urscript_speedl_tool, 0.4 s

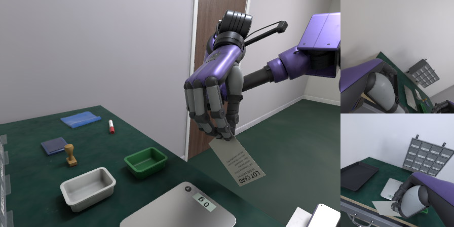R 158 218 449, 20 94 -27, -80 0 -61, 0, tips 27 70 216, 36 92 219, 7 92 218, -22 88 213, -49 92 191. L 479 207 131, -81 11 58, 57 -11 82, 168, tips 26 18 216, 37 -182 218, 7 -183 219, -22 -184 213, -49 -181 180. Camera 389, 1 36 93, 100 -2 0

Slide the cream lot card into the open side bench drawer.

speedl(in_tool([-0.007, 0.008, 0.019, -0.01, 0.01, -0.05]), a=5) # right
rq_move(254) # right
set_thumb([0.000, 0.000, 0.000]) # right
set_index([0.000, 0.000, 0.000]) # right
set_middle([0.000, 0.000, 0.000]) # right
set_ring([0.000, 0.000, 0.000]) # right
set_little([0.000, 0.000, 0.000]) # right
speedl(in_tool([0.000, 0.000, 0.000, 0.00, 0.00, 0.00]), a=5) # left
rq_move(0) # left
set_thumb([0.000, 0.000, 0.000]) # left
set_index([0.000, 0.000, 0.000]) # left
set_middle([0.000, 0.000, 0.000]) # left
set_ring([0.000, 0.000, 0.000]) # left
set_little([0.000, 0.000, 0.000]) # left
